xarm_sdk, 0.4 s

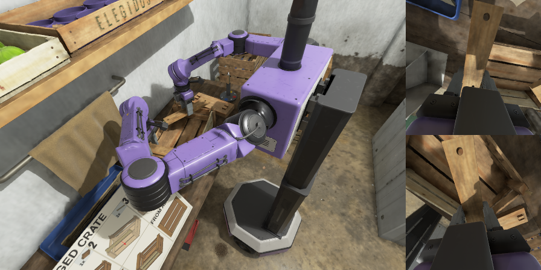R 448 86 1008, 0 0 -100, 94 -33 0, 43. L 431 345 1003, 0 0 -100, 31 -95 0, 43. Base. Camera -93 597 1628, 45 -50 -74, -80 -59 -10
right.set_servo_cartesian([447.9, 86.2, 1008.4, 179.8, -0.1, 70.5])
right.set_gripper_position(390)
left.set_servo_cartesian([430.5, 345.1, 1003.4, 179.9, -0.2, 17.9])
left.set_gripper_position(390)
base.move(0.0, 0.0, 0.0)

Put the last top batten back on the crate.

right.set_servo_cartesian([469.5, 33.6, 1005.8, 179.8, -0.2, 51.1])
right.set_gripper_position(301)
left.set_servo_cartesian([430.5, 344.7, 1003.9, 179.9, -0.2, 17.9])
left.set_gripper_position(300)
